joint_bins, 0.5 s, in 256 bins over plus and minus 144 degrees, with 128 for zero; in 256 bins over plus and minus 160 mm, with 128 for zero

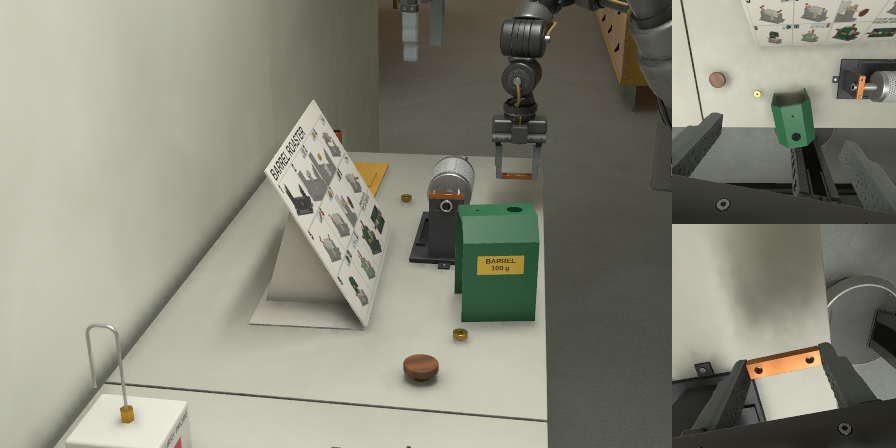R joints 104 27 -116 122 -67 0 77, 436 -196 91, 1 0 -100, -96 -27 0, 64. L joints 156 25 -139 95 -78 55 139, 474 305 458, 0 0 -100, 0 -100 0, 110. Torso joints 838. Base. Camera 4 1678 754, 39 -84 -38, -91 -41 -3

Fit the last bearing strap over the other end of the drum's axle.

135 121 131 116 126 141 125 125 128 128 128 128 128 128 128 255 128 128 128 128
